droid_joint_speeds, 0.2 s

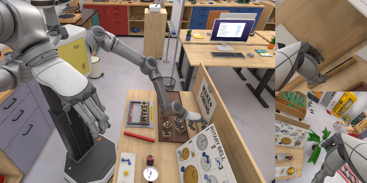R joints 80 75 -32 94 -100 99 -146, 597 -315 1484, 0 0 -100, 100 0 0, 104, tips 9 -10 133, 25 112 135, 7 113 135, -11 113 131. L joints 52 36 -84 60 2 -55 113, 821 309 928, 33 18 -93, -82 -44 -37, 42, tips 14 -21 134, 26 -79 135, 7 -79 135, -11 -43 71. Torso joints 913. Base. Camera 852 -476 1776, -42 66 -62, 84 54 0

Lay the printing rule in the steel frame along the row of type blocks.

[0.00, 0.00, 0.00, 0.01, 0.00, 0.00, 0.00, 0.00, 0.000, 0.000, 0.000, 0.000, 0.000, 0.000, 0.000, 0.000, 0.000, 0.000, 0.000, 0.000, 0.02, -0.09, 0.00, -0.28, 0.02, 0.18, -0.02, 0.64, -0.002, -0.005, 0.000, 0.000, 0.005, 0.000, 0.000, 0.005, 0.000, 0.000, 0.000, 0.000, 0.000, 0.000, 0.000, 0.00]
